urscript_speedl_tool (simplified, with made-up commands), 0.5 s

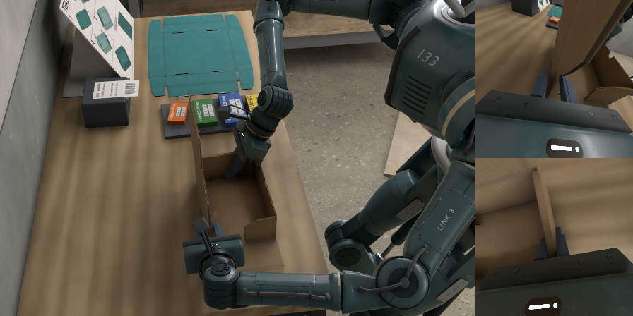R -32 952 1092, -48 87 -7, -18 -1 98, 9. L -73 928 884, -16 31 94, 99 -1 17, 24. Base. Camera 970, -1 64 77, 100 2 0

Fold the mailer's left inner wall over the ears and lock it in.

right: speedl(in_tool([0.000, 0.000, 0.000, 0.00, 0.00, 0.00]), a=5)
right: rq_move(255)
left: speedl(in_tool([-0.021, 0.043, -0.099, -0.05, -0.18, 0.30]), a=5)
left: rq_move(176)
set_base([0.000, 0.000, 0.000])
